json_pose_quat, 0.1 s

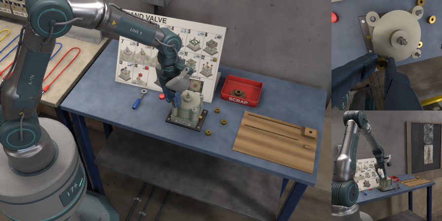R 449 329 113, 18 -9 -98, 88 -43 20, 18. Base. Camera 730 -508 1055, -24 62 -75, 94 35 -1
{"arm": {"position": [0.449, 0.329, 0.113], "rotation": [0.087, 0.843, 0.528, 0.054], "gripper": 0.018}, "base": [0.000, 0.000, 0.000]}

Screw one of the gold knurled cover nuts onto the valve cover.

{"arm": {"position": [0.450, 0.329, 0.112], "rotation": [0.088, 0.843, 0.528, 0.055], "gripper": 0.000}}
